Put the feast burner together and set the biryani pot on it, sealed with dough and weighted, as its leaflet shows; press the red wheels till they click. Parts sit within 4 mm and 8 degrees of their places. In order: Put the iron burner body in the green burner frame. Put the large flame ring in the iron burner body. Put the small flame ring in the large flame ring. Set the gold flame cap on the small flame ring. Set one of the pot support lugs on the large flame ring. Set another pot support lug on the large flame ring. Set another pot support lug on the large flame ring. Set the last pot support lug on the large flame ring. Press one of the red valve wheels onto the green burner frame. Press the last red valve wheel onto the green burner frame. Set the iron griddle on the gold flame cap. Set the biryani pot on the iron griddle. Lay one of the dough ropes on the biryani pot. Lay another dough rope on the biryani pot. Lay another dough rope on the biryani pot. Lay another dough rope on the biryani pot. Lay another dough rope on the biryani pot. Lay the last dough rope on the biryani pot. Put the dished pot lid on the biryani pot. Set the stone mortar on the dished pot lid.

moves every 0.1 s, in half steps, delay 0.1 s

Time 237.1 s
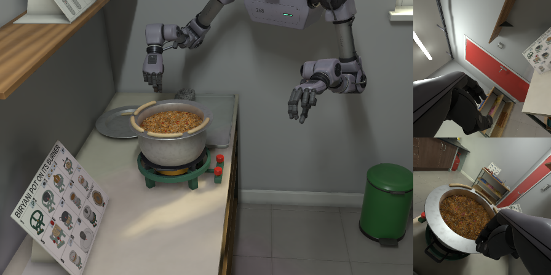C530 R444701691500600500495500400000t515543624i521553626m505552625r489541561l473538555e475680785 L564680583476575438561561550033t515477624i523429626m505429626r489460566l473462559e633696682

R490508512507488501500t501503499i500498500m500500499l500500501
R477518527514472499500t500496500i500504500m500505500r500500502l500500502
R462528544520458498500t500488500i501510500m500511501r500499504l500499504
R456538555523448498500t500487500i501512500m500512501r500499505l500499504
R454560558520440496500i501508499
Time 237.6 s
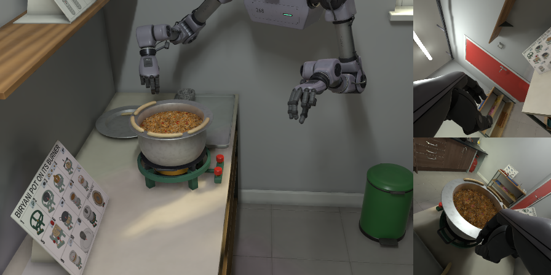C530 R438706699499599511519511403009t515536624i522559626m505560625r489540564l473538558e469675787 L564680583475575438561561550033t515477624i523429626m505429626r489460566l473462559e633696682

R459580549512436495500i500503500m500503500
R475602536505434494500i500501500
R490616521500432494500
R504618511492434494500
R512618508488434492500
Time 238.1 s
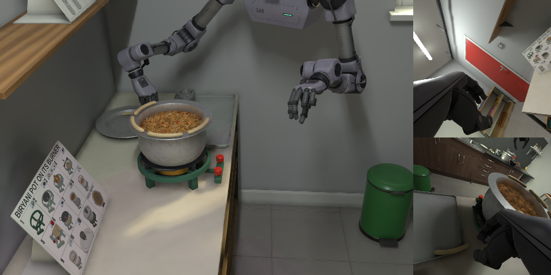C530 R431735709496599513576512436021t515529624i522565626m505565625r489540566l473537560e471682770 L564680583476575438561561550033t515477624i523429626m505429626r489460566l473462559e633696682

R519614508488436492500
R522604508488440492500
R520578507490452494500
R516556506491464495500
R509530505496478499500
